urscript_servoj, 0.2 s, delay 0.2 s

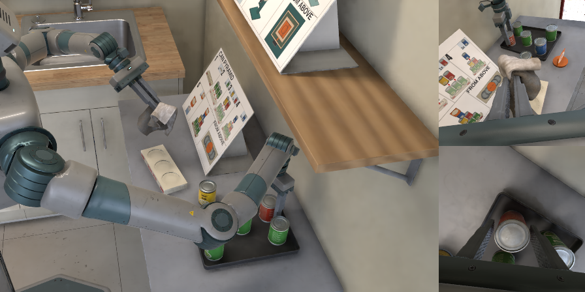R joints 62 27 -57 69 -120 97 25, 730 -259 47, 0 0 -100, 13 -99 0, 70. L joints 51 57 -48 138 -111 58 5, 520 120 257, 41 -68 -61, -90 -42 -14, 9. Torso joints 776. Base. Camera 7 -1086 1225, 40 64 -65, 87 -49 6
servoj([1.0804, 0.4799, -0.9930, 1.2000, -2.1012, 1.6925, 0.4310]) # right
rq_move(115) # right
servoj([0.8853, 1.0017, -0.8425, 2.4140, -1.9410, 1.0166, 0.0808]) # left
rq_move(238) # left
set_torso([0.776])
set_base([0.000, 0.000, 0.0000])

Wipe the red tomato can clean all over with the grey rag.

servoj([1.0804, 0.4761, -0.9897, 1.1968, -2.1040, 1.6977, 0.4650]) # right
servoj([0.8851, 1.0019, -0.8424, 2.4135, -1.9402, 1.0162, 0.0810]) # left
rq_move(243) # left
set_base([0.000, 0.000, -0.0005])
